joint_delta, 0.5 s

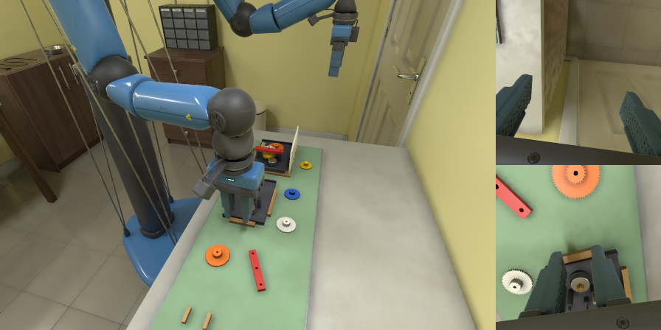R joints 14 10 88 0 -98 -105, 485 -319 912, 0 0 -100, -100 -1 0, 29. L joints 1 30 85 0 -115 -1, 595 226 1061, 0 0 -100, 0 100 0, 94. Torso joints 815. Base. Camera 643 -655 1312, -30 74 -60, 93 36 -2

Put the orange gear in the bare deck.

R601521477499503493500 B500500500
